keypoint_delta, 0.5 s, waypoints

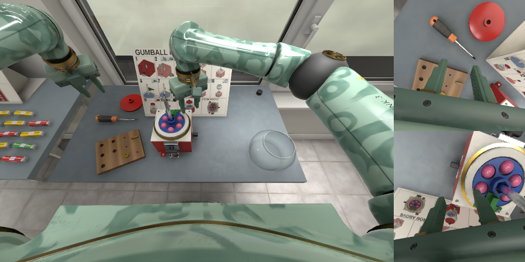R -26 374 321, -1 100 -7, -87 -4 -49, 46. L -369 336 362, -11 98 17, 87 1 49, 40. Base. Head 0 60. Camera 555, 0 86 50, 100 0 0

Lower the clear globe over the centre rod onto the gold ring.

R605497458517500522489501487 L501499500500501499500501499 B500500500
